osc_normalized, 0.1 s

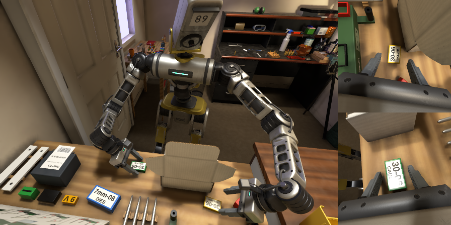R 456 -89 19, -10 61 -79, 99 17 0, 64. L 528 272 73, -11 -60 -79, -98 18 0, 64. Base. Camera 826 149 641, -76 -21 -61, -28 96 2

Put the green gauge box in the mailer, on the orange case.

[-0.002, -0.001, -0.001, 0.000, 0.000, 0.000, 0.34, 0.000, 0.000, 0.000, 0.000, 0.000, 0.000, -0.16, 0.000, 0.000, 0.000]
